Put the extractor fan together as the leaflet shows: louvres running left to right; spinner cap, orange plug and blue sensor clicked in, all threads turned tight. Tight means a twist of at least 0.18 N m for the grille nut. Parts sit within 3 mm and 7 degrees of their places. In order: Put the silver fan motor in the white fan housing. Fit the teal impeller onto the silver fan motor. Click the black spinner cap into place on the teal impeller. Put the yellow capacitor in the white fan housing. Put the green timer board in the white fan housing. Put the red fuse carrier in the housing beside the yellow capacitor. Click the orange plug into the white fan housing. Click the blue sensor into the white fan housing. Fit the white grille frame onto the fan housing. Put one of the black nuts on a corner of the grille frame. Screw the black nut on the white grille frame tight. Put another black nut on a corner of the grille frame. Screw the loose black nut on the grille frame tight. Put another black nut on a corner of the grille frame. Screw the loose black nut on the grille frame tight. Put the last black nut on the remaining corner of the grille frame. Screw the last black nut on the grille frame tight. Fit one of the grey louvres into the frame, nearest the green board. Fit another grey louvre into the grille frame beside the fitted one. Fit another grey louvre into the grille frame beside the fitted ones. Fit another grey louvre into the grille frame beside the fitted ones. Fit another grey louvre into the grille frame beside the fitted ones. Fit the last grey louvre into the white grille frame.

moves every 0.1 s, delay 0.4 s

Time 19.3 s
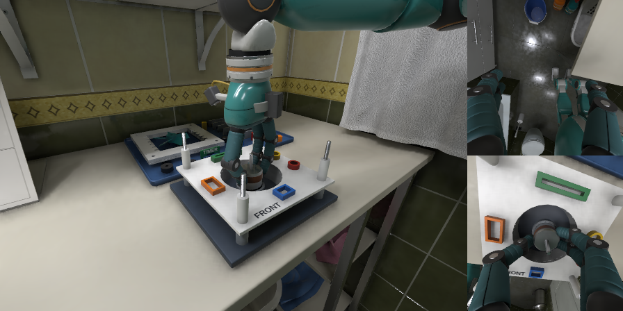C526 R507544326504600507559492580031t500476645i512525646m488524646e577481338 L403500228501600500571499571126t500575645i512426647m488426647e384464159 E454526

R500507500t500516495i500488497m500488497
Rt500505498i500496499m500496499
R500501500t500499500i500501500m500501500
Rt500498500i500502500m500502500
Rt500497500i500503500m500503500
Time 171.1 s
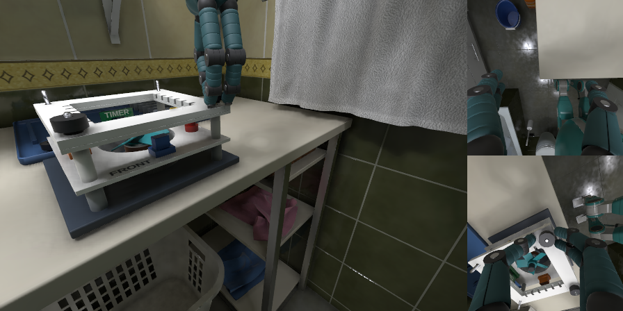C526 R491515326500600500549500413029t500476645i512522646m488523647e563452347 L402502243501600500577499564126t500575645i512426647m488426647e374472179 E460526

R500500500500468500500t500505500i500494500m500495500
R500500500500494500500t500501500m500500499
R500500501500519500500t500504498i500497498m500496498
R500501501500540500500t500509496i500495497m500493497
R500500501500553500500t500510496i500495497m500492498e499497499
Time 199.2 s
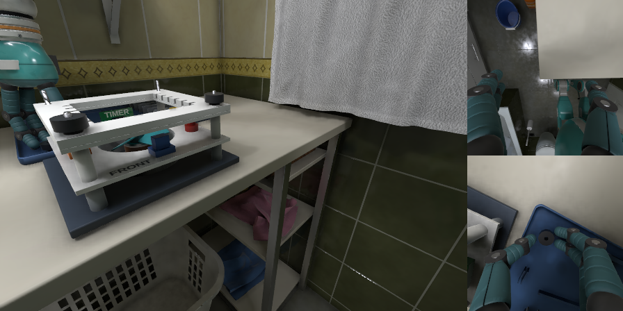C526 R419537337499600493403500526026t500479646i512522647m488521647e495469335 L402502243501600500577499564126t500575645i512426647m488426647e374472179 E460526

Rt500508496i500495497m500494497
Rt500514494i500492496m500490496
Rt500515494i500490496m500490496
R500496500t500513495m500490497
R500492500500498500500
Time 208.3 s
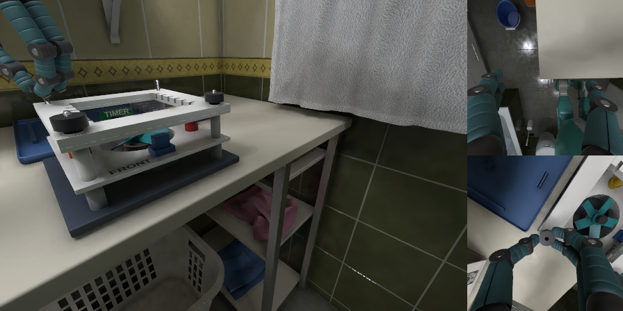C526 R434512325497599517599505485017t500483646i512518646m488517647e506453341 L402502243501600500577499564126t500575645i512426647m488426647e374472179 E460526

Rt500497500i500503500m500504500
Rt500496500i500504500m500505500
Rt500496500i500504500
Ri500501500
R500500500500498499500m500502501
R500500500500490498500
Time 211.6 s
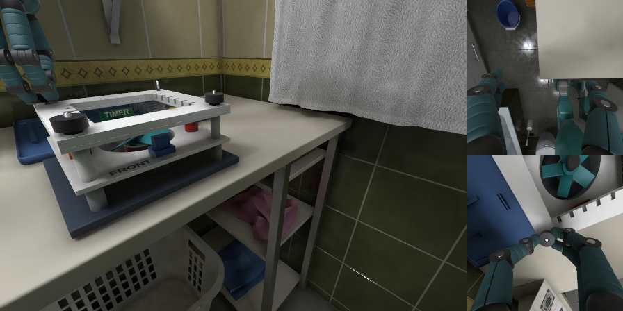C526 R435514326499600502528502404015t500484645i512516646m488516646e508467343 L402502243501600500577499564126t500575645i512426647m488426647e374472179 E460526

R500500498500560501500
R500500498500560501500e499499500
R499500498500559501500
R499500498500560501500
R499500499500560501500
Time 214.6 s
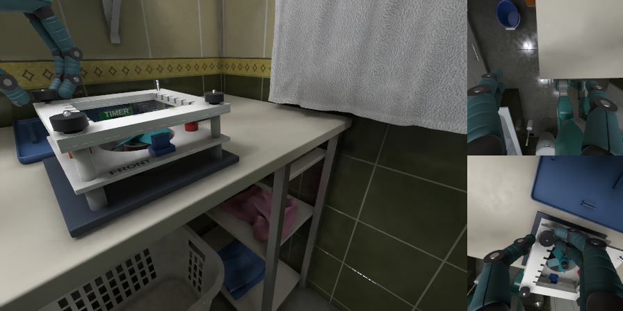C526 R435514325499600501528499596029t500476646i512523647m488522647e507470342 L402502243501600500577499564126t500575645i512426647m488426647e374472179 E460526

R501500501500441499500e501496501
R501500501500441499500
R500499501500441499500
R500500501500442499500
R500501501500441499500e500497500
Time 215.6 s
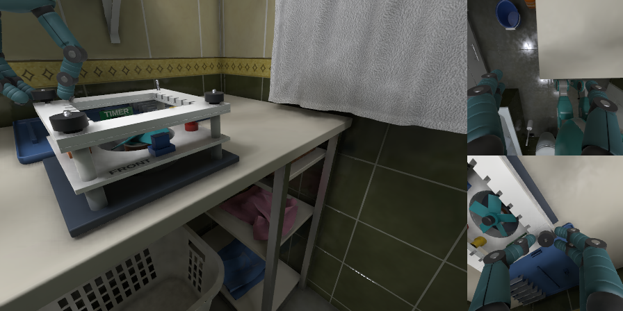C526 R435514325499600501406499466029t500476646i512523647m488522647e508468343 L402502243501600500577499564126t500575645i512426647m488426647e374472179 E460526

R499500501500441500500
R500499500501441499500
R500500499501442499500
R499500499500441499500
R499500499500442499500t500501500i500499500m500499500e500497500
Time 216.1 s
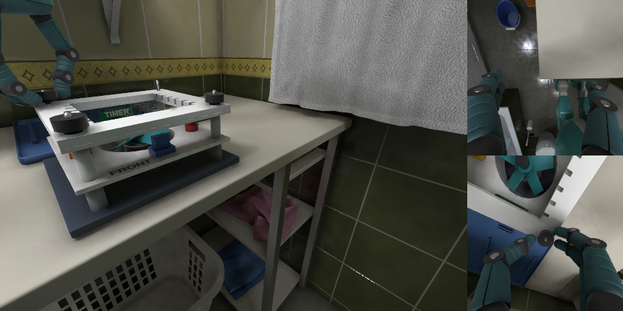C526 R435514326499600501487501401029t500476646i512523647m488522647e508467343 L402502243501600500577499564126t500575645i512426647m488426647e374472179 E460526

R499500499500441499500t500505500i500495500m500495500
R500499500500441500500
R500500500500449500500t500505500i500495500m500495500
R500500500501461500500t500505500i500499500m500495500
R499500499501484500500t500505500m500498500
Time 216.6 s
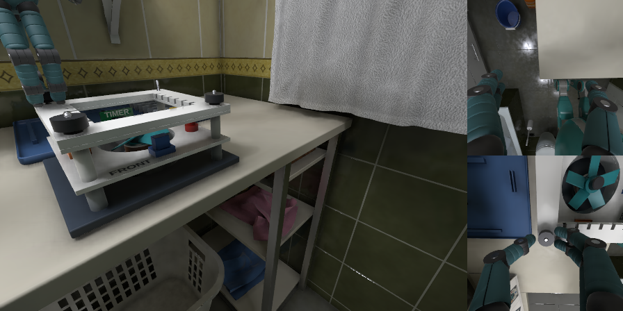C526 R435514325499600501582501443028t500477646i512522647m488522647e507467343 L402502243501600500577499564126t500575645i512426647m488426647e374472179 E460526

R500500500500510500500t500501500i500499500e500497500
R500500501499533500500t500505498i500494498m500495498
R500500501500549500500t500509496i500490497m500491497
R500501501500557501500i500492497m500492497
R500500501500560501500e500499500
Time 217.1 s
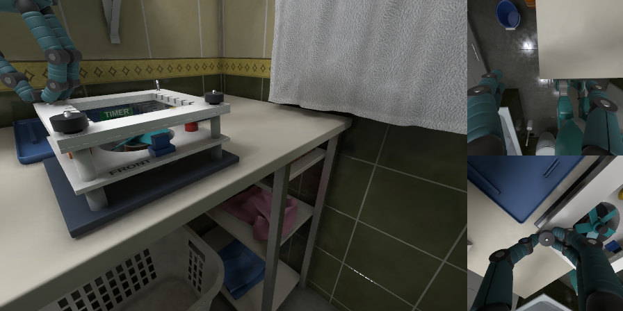C526 R434514325499600502600501503018t500483646i512519647m488517647e507467343 L402502243501600500577499564126t500575645i512426647m488426647e374472179 E460526

R501500500500560501500t500510496i500492497m500492497
R501500500500559501500t500511495i500491497m500491497
R501500500500560501500t500512495
R501500499500560501500m500491497e502499501
R501500499499560501500
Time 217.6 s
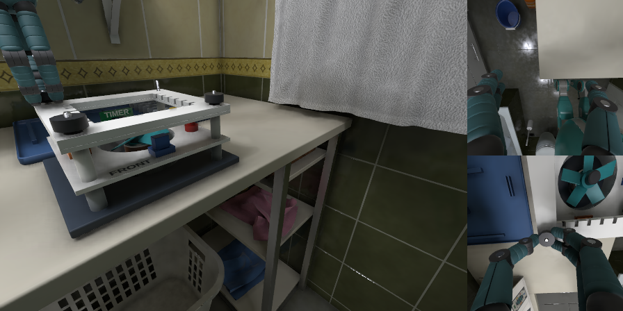C526 R435514326499600501560502420016t500484645i512517646m488516646e507467343 L402502243501600500577499564126t500575645i512426647m488426647e374472179 E460526

R500500499499560501500
R500500499500560501500
R500500498500560501500e500499500
R500500498500559501500
R500500498500560501500
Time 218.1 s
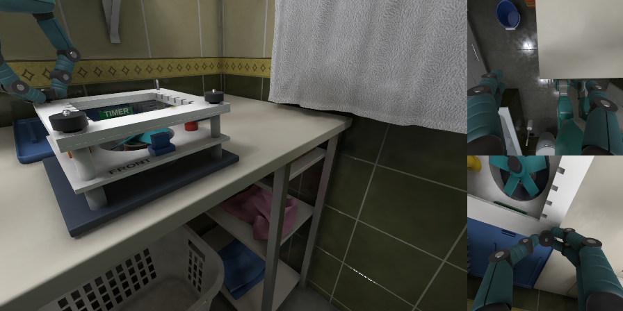C526 R434509322499600501454500411015t500484645i512516646m488515646e507462339 L401497239501600500576499564126t500575645i512426647m488426647e373467175 E460526

R499500498500559501500
R499500498499560501500
R499500499499560501500e500499500
R499500499500560501500
R498500499500560501500
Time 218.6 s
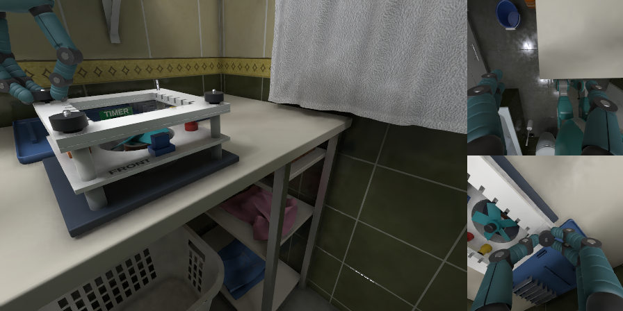C526 R436514325499600502400499503015t500484645i512516646m488515646e508468343 L402502243501600500577499564126t500575645i512426647m488426647e374472179 E460526

R498500499500559501500
R498500499500560501500
R498500500500560501500e498500499
R498500500500559501500
R498500500500559501500
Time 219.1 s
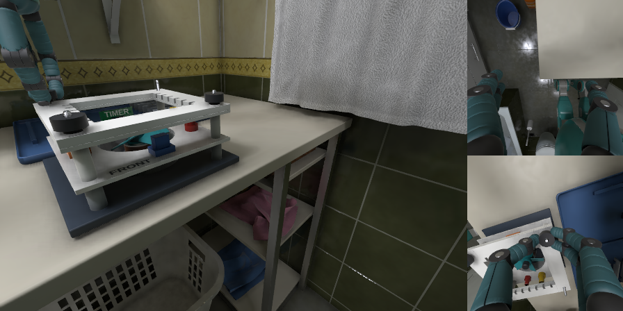C526 R435515325499600501459499591015t500484645i512516646m488516646e507469343 L402502243501600500577499564126t500575645i512426647m488426647e374472179 E460526

R499500500500552501500t500505498i500496499m500496499
R499500500500540501500t500499500i500500499m500501500e499499500
R499500500500524500500t500498500i500501500m500502500
R499500500500510500500t500497500i500502500m500502500
R500500500t500496500i500503500m500503500
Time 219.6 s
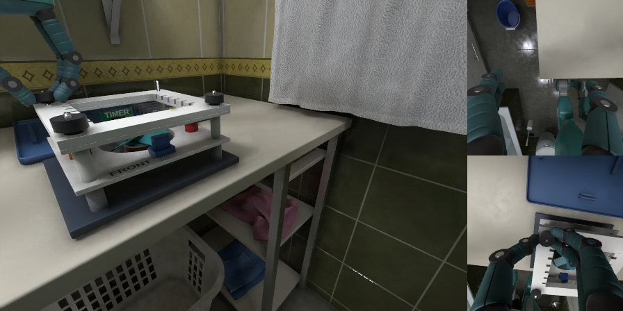C526 R435515325499600501562500578015t500484645i512517646m488516646e507470342 L402502243501600500577499564126t500575645i512426647m488426647e374472179 E460526

Rt500495500i500505500m500504500
R500500500500500500500i500505500m500504500
Ri500503500
R500500500500492500500i500501500m500501500
R500500500500480500500i500499500
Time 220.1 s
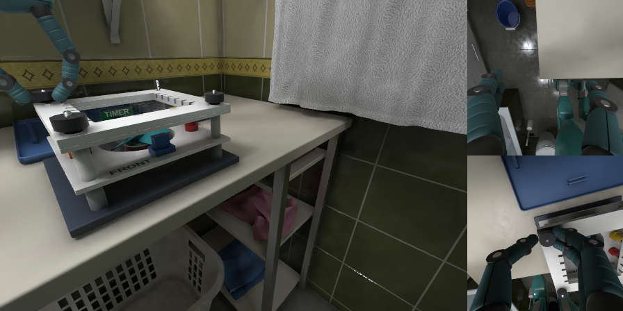C526 R435515325499600501583500556023t500480645i512520646m488520647e507470342 L402502243501600500577499564126t500575645i512426647m488426647e374472179 E460526

R501500500500465499500
R501500500501451499500
R501500499500444499500e502495501
R501500500500441499500
R501499501500440499500
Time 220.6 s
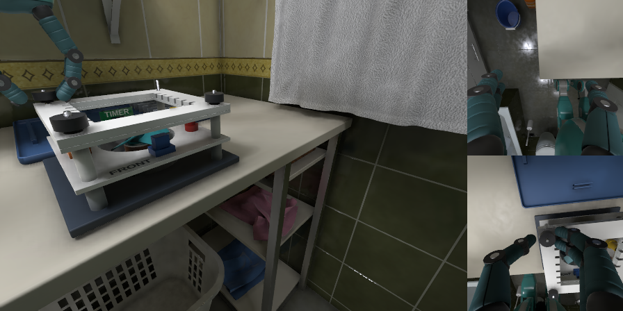C526 R434515325499600501570500572029t500477645i512523646m488523647e507470342 L402502243501600500577499564126t500575645i512426647m488426647e374472179 E460526

R501500501500440499500
R501500500500441499500
R501500500500441499500
R501500501500441500500e502496501
R500500502500440500500
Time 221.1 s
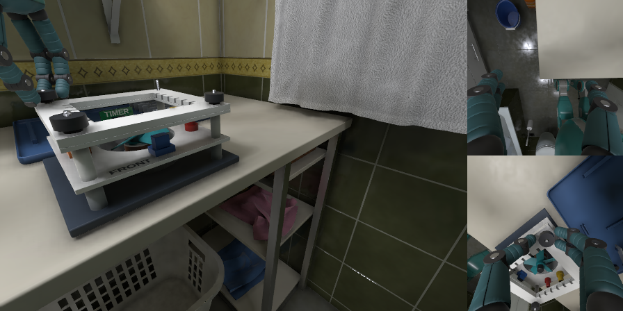C526 R435514325499600501471499596029t500477645i512523646m488523647e507468343 L402502243501600500577499564126t500575645i512426647m488426647e374472179 E460526

R500499501500440499500
R500500500500441499500
R499500501500440499500
R500500501501440499500e500496500
R500500501501441499500
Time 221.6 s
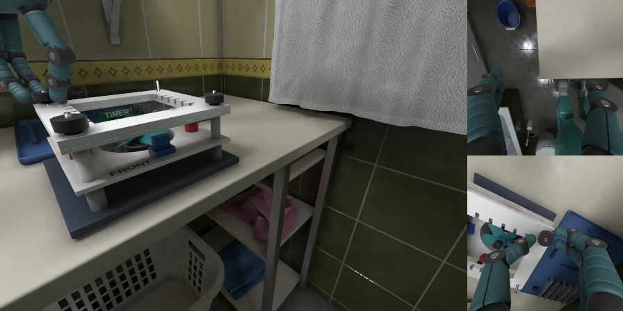C526 R435515325499600501401498516029t500477645i512523646m488523647e508468343 L402502243501600500577499564126t500575645i512426647m488426647e374472179 E460526

R499500501500441499500
R499500500500441499500
R499500500500440499500
R499500500500440499500e500496500
R499500500500441499500
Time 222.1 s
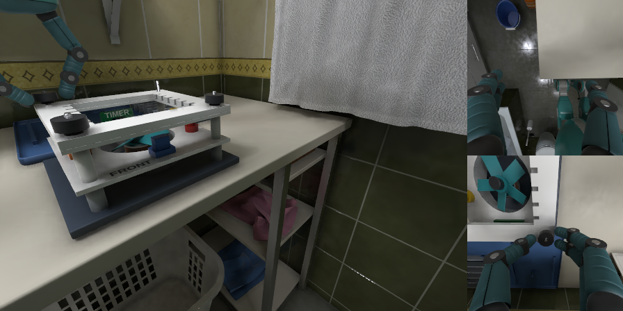C526 R435515326499600502442501418029t500477645i512523646m488523647e508467343 L402502243501600500577499564126t500575645i512426647m488426647e374472179 E460526

R499499500500441499500
R499500499500441499500m500499500
R500500499500440500500t500504500i500496500m500494500
R500500499500440500500e502497501
R500500499501449499500t500504500i500495500m500494500
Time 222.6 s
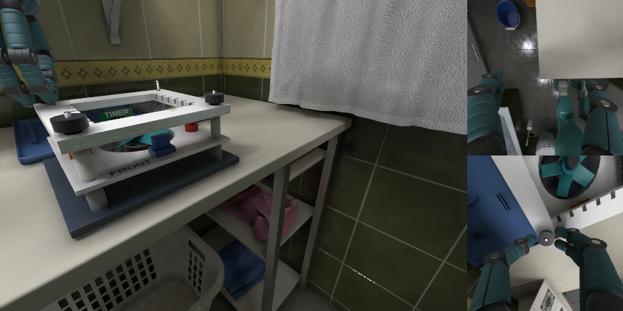C526 R435514326499600501548501412029t500477645i512523646m488523647e508467343 L402502243501600500577499564126t500575645i512426647m488426647e374472179 E460526

R500500499501461499500t500504500i500495500m500494499
R499500500500483500500t500504500i500495500m500494499
R500500501500509501500t500502500i500501500m500500499
R500500501500533501500t500504498i500496498m500496498
R500500501500550501500t500508496i500493497m500492497
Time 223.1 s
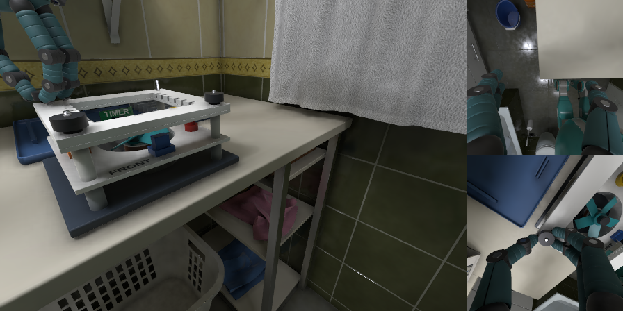C526 R435514325499600501600501496020t500481645i512519647m488517647e507466343 L402502243501600500577499564126t500575645i512426647m488426647e374472179 E460526

R500500501499558501500t500510496i500491497m500490497e500499500
R500500501499559501500t500508497i500493498m500491497
R500499501500559501500t500509497i500493498m500491497
R501499500500559500500t500510496i500492497
R501500500500560501500t500511496i500491497m500490497e499499500
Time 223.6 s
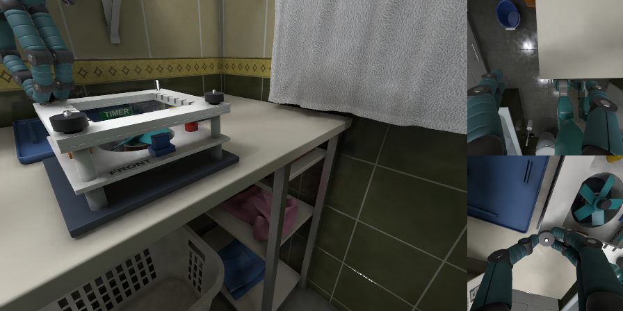C526 R435514325499600502588502452016t500483645i512517646m488515646e507467343 L402502243501600500577499564126t500575645i512426647m488426647e374472179 E460526

R501500500500560501500
R501499500500559501500
R501500499499560501500e500500500
R501500499499560501500
R501500499500559501500
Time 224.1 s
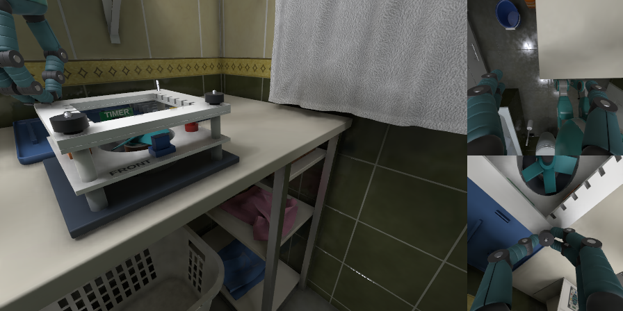C526 R435515326499600502496502400015t500483645i512516646m488515646e508467343 L402502243501600500577499564126t500575645i512426647m488426647e374472179 E460526

R500500499500560501500
R500500498500560501500e500499500
R500499498500559501500
R500499498499559501500
R499500498499560501500
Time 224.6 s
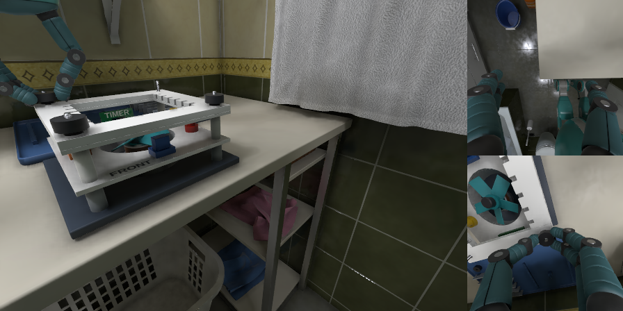C526 R435515326499600501408500460015t500483645i512516646m488515647e508468343 L402503243501600500577499564126t500575645i512426647m488426647e374472179 E460526

R499500498500560501500e500500500
R499499499500560501500
R498499499500559501500
R498500499500559501500
R498500499500560501500e498500499
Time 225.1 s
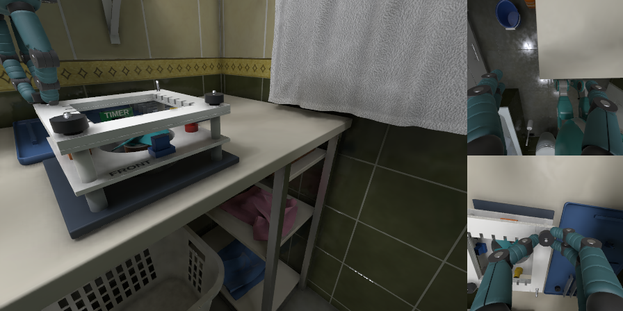C526 R435515325499600501424499565015t500483645i512516646m488515647e508469343 L402502243501600500577499564126t500575645i512426647m488426647e374472179 E460526

R498500500500560501500
R498500500500559501500i500493498m500490496
R498500500500552501500t500505498i500496499m500495498
R498500500500540501500t500499500i500500499m500501500
R499500500500524501500t500498500i500501500m500501500e499498500
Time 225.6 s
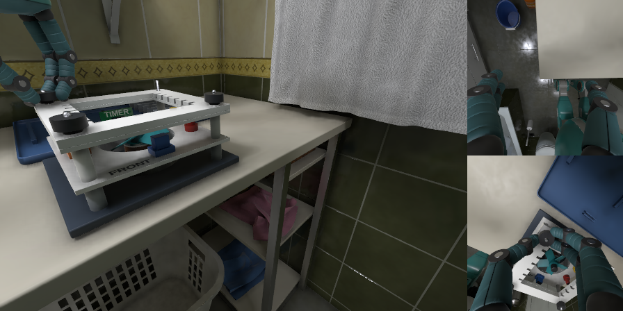C526 R435515325499600501525499597015t500483645i512516646m488515647e507469343 L402502243501600500577499564126t500575645i512426647m488426647e374472179 E460526

R499500500500510501500t500497500i500502500m500502500
Rt500496500i500503500m500503500
R500500500500500500500t500496500i500505500m500506499
Ri500505500
Rt500498500i500503500
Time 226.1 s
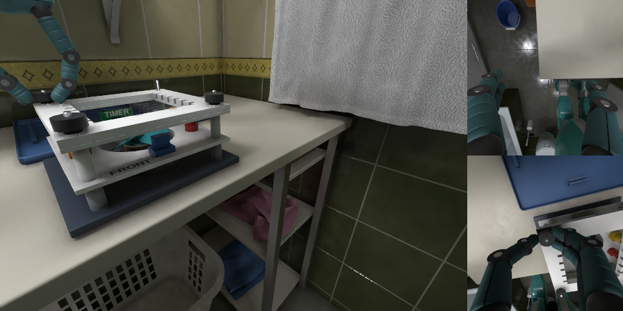C526 R435515325499600501583500556019t500482645i512518646m488517647e507470342 L402502243501600500577499564126t500575645i512426647m488426647e374472179 E460526

R500500500500492500500i500501500m500501500
R500500500500480499500i500499500
R501500499500465499500
R501500499500451499500
R501500500500443500500e502497501
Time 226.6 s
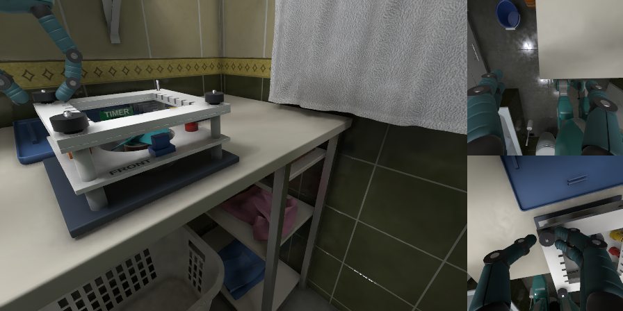C526 R434515325499600501583501556029t500477645i512523646m488523646e507470343 L402502243501600500577499564126t500575645i512426647m488426647e374472179 E460526

R501500500500441500500
R501499500501441499500
R501500501501441499500
R501500501500440499500e502498501
R501500501500440499500
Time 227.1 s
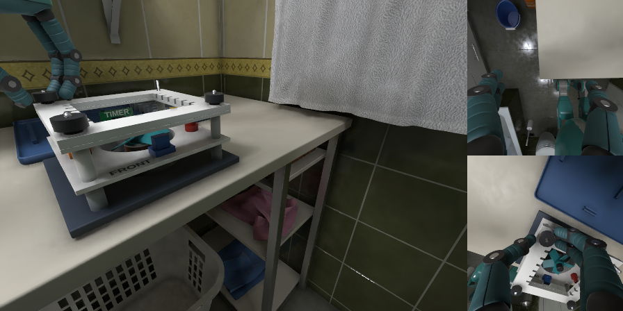C526 R435515325499600501515499599029t500477645i512522646m488523646e507469343 L402502243501600500577499564126t500575645i512426647m488426647e374472179 E460526

R500499501500441499500
R500500501500440499500e500497500
R500500501500440499500
R500500501500441499500
R500500501500441499500
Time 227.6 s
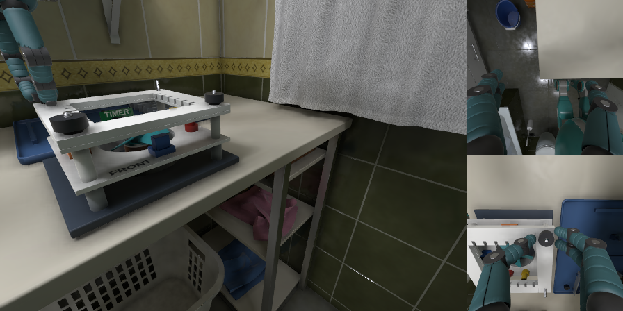C526 R435515325499600501418498557029t500477645i512522646m488523646e508469343 L402502243501600500577499564126t500575645i512426647m488426647e374472179 E460526

R500500501500440499500e502497501
R500500501500440499500
R499500500500440499500
R498499500500441500500
R499500500500441500500e500497500
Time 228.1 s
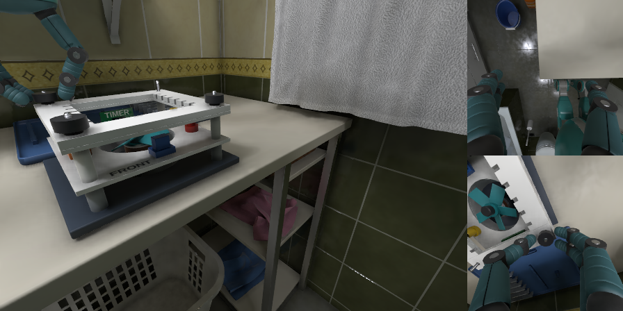C526 R435515325499600501413500451029t500477645i512522646m488523646e508468343 L402502243501600500577499564126t500575645i512426647m488426647e374472179 E460526

R499500500501440499500
R499500500501440499500
R499500499500441499500
R500500499500441499500
R500500499500440499500t500504500i500495500m500496500e500497500
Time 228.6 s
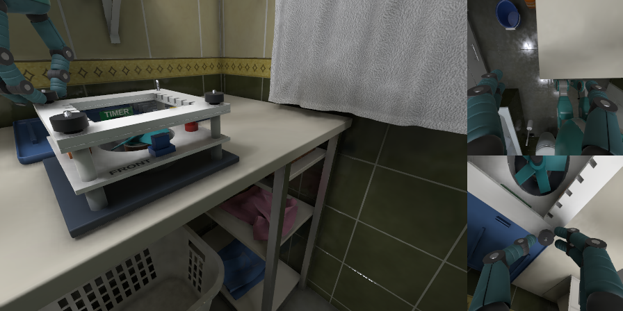C526 R435514326499600501505501400029t500477645i512522646m488523646e508467343 L402502243501600500577499564126t500575645i512426647m488426647e374472179 E460526

R500500499500440499500
R499499500500449500500m500496500
R499500500500461500500t500504500i500495500m500496500
R500500500501483500500i500501500m500496500
R500500500501509500500t500504501i500501500m500501500
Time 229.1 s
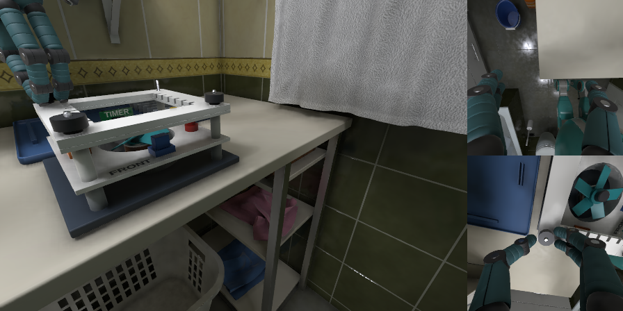C526 R435514325499600501592501462025t500479645i512520646m488521646e507467343 L402502243501600500577499564126t500575645i512426647m488426647e374472179 E460526

R500500501500533500500t500500501i500498499m500499500
R500501501499550501500t500505498i500493498m500495498e500498500
R501501500500557501500t500509495i500490497m500491497
R501500500500559501500t500511495i500490497
R500500500500560501500t500512495i500490497m500492498
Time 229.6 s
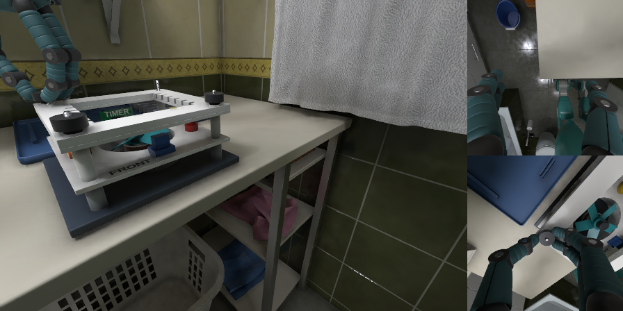C526 R434514325499600502600501491019t500483646i512519647m488519647e507467343 L402502243501600500577499564126t500575645i512426647m488426647e374472179 E460526

R500499500500560501500i500491497m500493498e502499501
R500499500500559501500
R500499500500559501500
R500500499500560501500
R500500499500560502500e503500501
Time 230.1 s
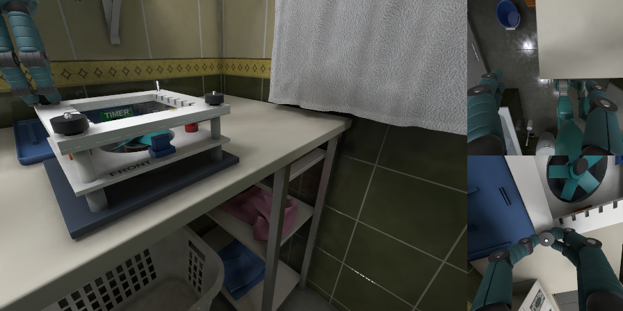C526 R435515326499600502539502408016t500483645i512516646m488516646e507467343 L402503243501600500577499564126t500575645i512426647m488426647e374472179 E460526

R500500499500560502500
R500499499499560501500
R500500499499559501500
R500500499500559501500e500499500
R499499498500560501500
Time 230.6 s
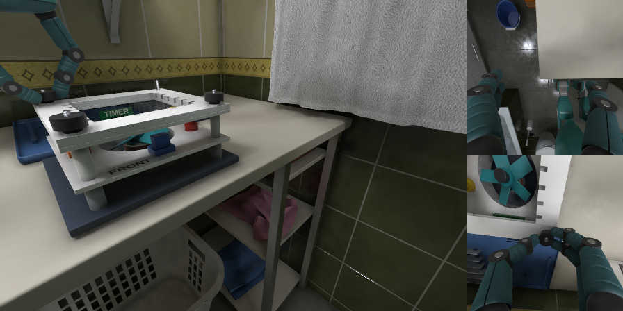C526 R435514326499600502435500424016t500483645i512516646m488516646e508467343 L402502243501600500577499564126t500575645i512426647m488426647e374472179 E460526

R499500499500560501500
R499500499500560501500
R499499499500560501500e498501499
R499500499500560501500
R498500499500560501500e498499499
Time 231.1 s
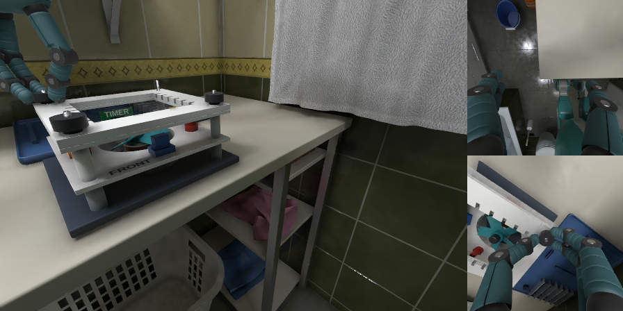C526 R436515325499600501403499525016t500483645i512516646m488516646e508468343 L402502243501600500577499564126t500575645i512426647m488426647e374472179 E460526

R498499500500560501500
R498500500500559501500
R499500500500559501500
R499500500500559501500t500511495i500492498e500500500
R499500500500552501500t500505498i500496499m500497499
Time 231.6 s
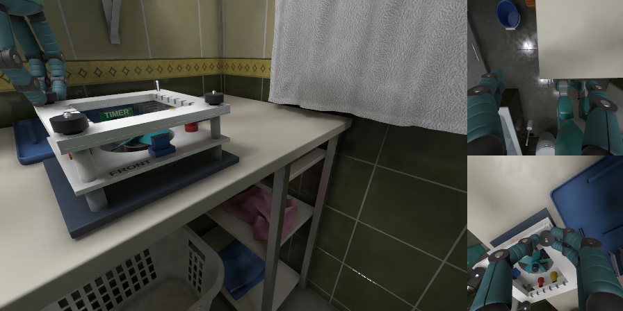C526 R435515325499600501480498598016t500484645i512516646m488516646e507469343 L402502243501600500577499564126t500575645i512426647m488426647e374472179 E460526

R499499500500540501500t500499500i500499500m500500501
R499500500500525501500t500498500i500501500m500501500
R500500500t500497500i500502499m500502499
R500500500500502500500t500496500i500504499m500503499
Rm500503500
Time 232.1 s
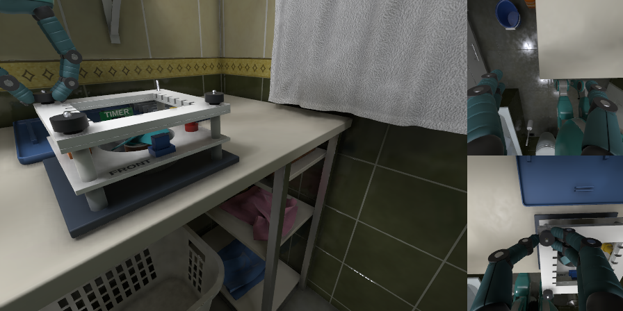C526 R435515325499600501574500567016t500483645i512517647m488517646e507469342 L402502243501600500577499564126t500575645i512426647m488426647e374472179 E460526

hold
R500500500500492500500t500499500m500502500
R500500499500480500500t500499500
R501500499500465499500t500498500m500501500
R501500500500451499500e502496501
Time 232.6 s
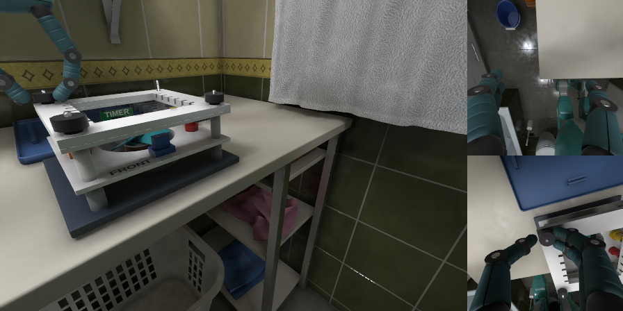C526 R434515325499600501583500555025t500479645i512521646m488520646e507470342 L402502243501600500577499564126t500575645i512426647m488426647e374472179 E460526

R501500500500443499500i500501501
R501500500500441499500
R501500500500440499500
R501500500500440499500m500501500
R501500501500440499500e502496501
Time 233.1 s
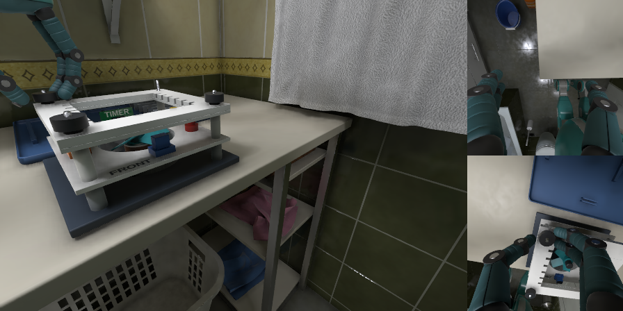C526 R435515325499600501537499593028t500477645i512522646m488522646e507469343 L402502243501600500577499564126t500575645i512426647m488426647e374472179 E460526

R501500501500441499500
R500500501500441500500
R500500501500441500500
R500500501500440499500e500497500
R500500501501440499500
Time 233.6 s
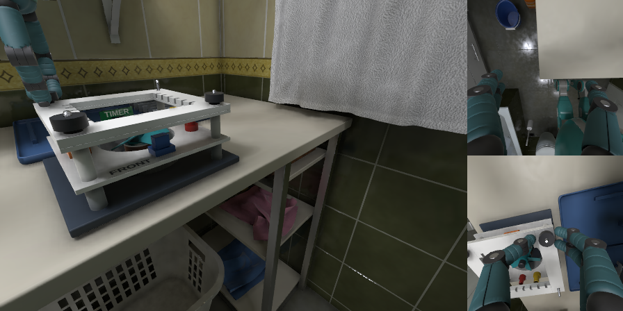C526 R435514325499600501432499574029t500476645i512523647m488523646e507468343 L402502243501600500577499564126t500575645i512426647m488426647e374472179 E460526

R500500501501440499500
R500500501500440499500
R499500501500441499500e500497500
R499501501500441499500
R499500500500441499500
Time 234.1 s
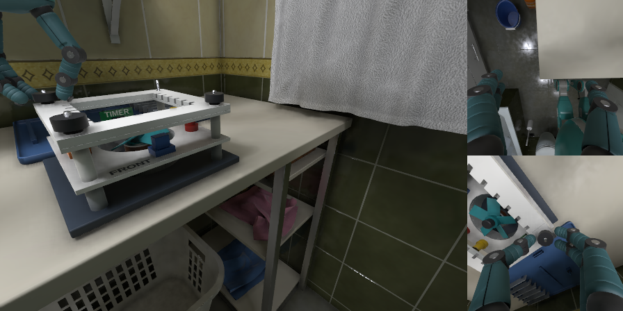C526 R435515325499600502404499472029t500476645i512523647m488523646e508468343 L402502243501600500577499564126t500575645i512426647m488426647e374472179 E460526

R500500500500440499500
R499500500500440499500e501497500
R499500500501440499500
R499499499501440499500
R499500499500440499500i500499500
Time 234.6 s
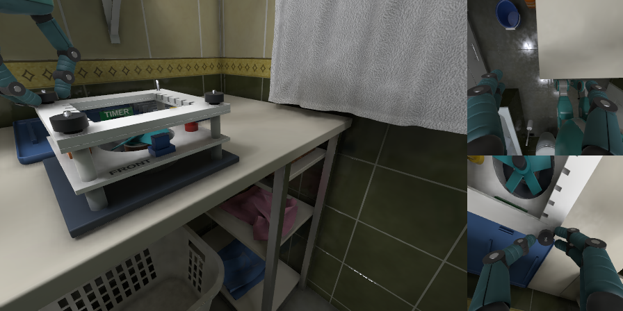C526 R435515326499600501483501401029t500476645i512523647m488523646e508467343 L402502243501600500577499564126t500575645i512426647m488426647e374472179 E460526

R500500499500441499500t500504501i500495500m500496501
R500500499500441499500e500497500
R500500499500448500500t500504500i500494500m500495500
R500500500500461500500t500506500i500494500m500494500
R500500500500483500500t500506500i500499500m500494500
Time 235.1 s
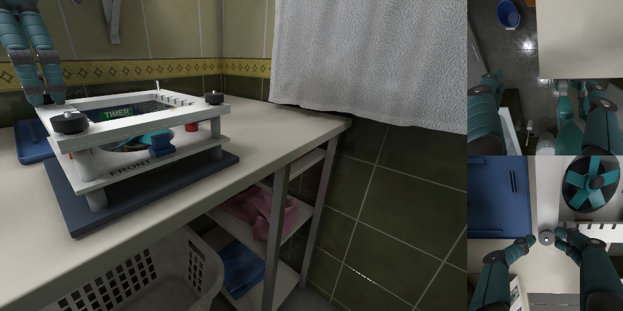C526 R434515326499600501581501442029t500476645i512522647m488523646e507467343 L402502243501600500577499564126t500575645i512426647m488426647e374472179 E460526

R499500500500509500500t500505500m500494500
R499500500500532500500t500506497i500493497m500494497
R500500501500549501500t500516492i500483494m500487494
R501500501500557501500t500524487i500476490m500480490e502499501
R501500501500559501500t500525486i500477490m500479490
